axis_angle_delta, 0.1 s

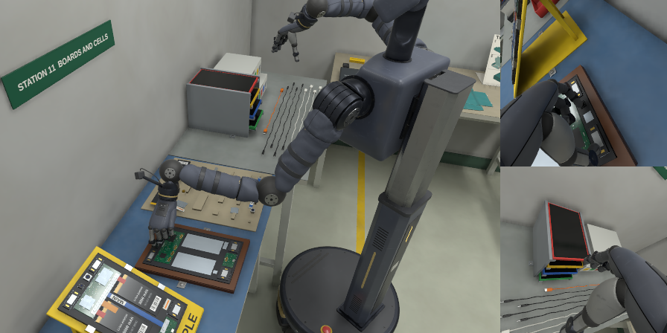R 503 -40 428, 0 0 -100, 100 0 0, 96, tips 15 -12 123, 21 106 124, 4 106 125, -13 107 122, -28 104 102. L 344 645 35, 8 -10 -99, 55 -83 12, 41, tips 15 -7 119, 15 -84 119, 6 -43 74, -10 -41 66, -21 -39 60. Base. Camera -428 1020 957, 57 -55 -61, -67 -74 5

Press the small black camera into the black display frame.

right position: 0.2 0.3 0.0; rotation: -0.85 0.53 -0.02 0.2
left position: 0.0 -0.3 -1.1; rotation: -0.99 -0.11 -0.08 1.9; gripper: 4.0; thumb: 0.0 -0.2 -0.3; index: 0.0 0.1 -0.4; middle: 0.0 0.0 -0.1; ring: 0.0 0.0 0.0; little: 0.0 0.0 0.0
base: 0.0 0.0 0.0
